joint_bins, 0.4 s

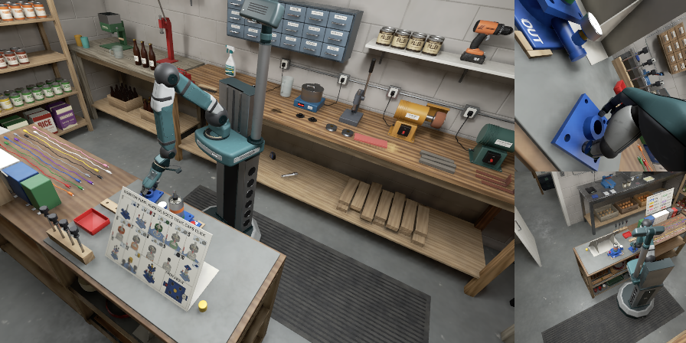R joints 3 39 141 -41 -29, 461 -24 45, 10 -29 -95, 94 33 0, 35, tips 15 12 124, 15 81 125, 7 44 74. Torso joints 675. Base. Camera 857 1003 1008, -60 -52 -61, -70 70 9

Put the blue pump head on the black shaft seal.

128 128 128 128 128 52 128 138 128 128 118 128 128 128 128 128 128 128 128
